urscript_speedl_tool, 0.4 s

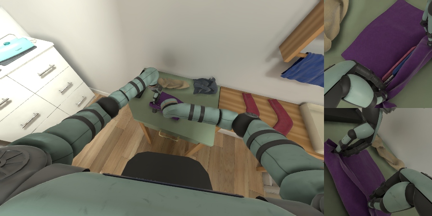R 44 580 343, 0 100 0, 24 0 97, 0, tips 13 35 105, 18 41 105, 4 39 106. L -55 600 409, -28 77 -58, -47 -63 -61, 0, tips 13 -35 103, 18 -46 104, 3 -46 103. Base. Camera 1401, -1 85 52, 100 1 0

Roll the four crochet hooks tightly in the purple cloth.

speedl(in_tool([0.000, 0.000, 0.000, 0.00, 0.00, 0.00]), a=5) # right
rq_move(254) # right
set_thumb([0.000, 0.000, 0.000]) # right
set_index([0.000, 0.000, 0.000]) # right
set_middle([0.000, 0.000, 0.000]) # right
speedl(in_tool([0.001, 0.002, -0.009, 0.00, 0.00, 0.00]), a=5) # left
rq_move(255) # left
set_thumb([0.000, 0.013, 0.006]) # left
set_index([-0.001, -0.009, 0.003]) # left
set_middle([0.000, -0.009, 0.003]) # left
set_base([0.000, 0.000, 0.000])
